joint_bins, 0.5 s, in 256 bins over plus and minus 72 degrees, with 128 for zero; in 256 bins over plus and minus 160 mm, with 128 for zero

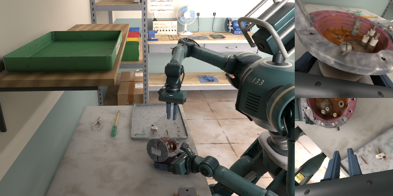R joints 108 34 -102 111 -77 79 11, 410 -88 164, 2 7 -100, 89 -45 -1, 16. L joints 2 25 -34 116 -154 28 -3, 451 26 22, 70 -65 -29, -68 -74 1, 97. Torso joints 351. Base. Camera 568 956 703, -4 -92 -39, -100 5 -1

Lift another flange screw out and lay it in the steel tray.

125 105 126 110 129 130 135 38 128 128 128 128 128 128 128 203 128 128 128 128
